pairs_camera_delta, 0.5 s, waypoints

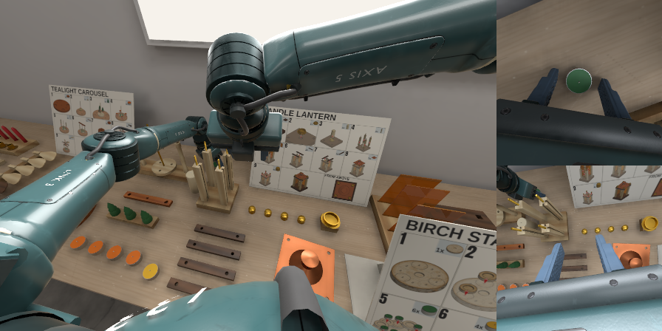R 2 -25 389, 6 31 95, 99 7 -9, 49. L -136 -11 789, 19 60 78, 68 49 -54, 62. Base. Head 12 42. Camera 546, 0 -74 -67

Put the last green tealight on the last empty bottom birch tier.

R: position x=+0 y=+0 z=+0 rotation rx=-0.2 ry=-0.3 rz=-0.3 | L: position x=+0 y=+0 z=+0 rotation rx=+0.1 ry=+0.0 rz=+0.0 grip=-37 | head pan=+0.4 tilt=-0.1
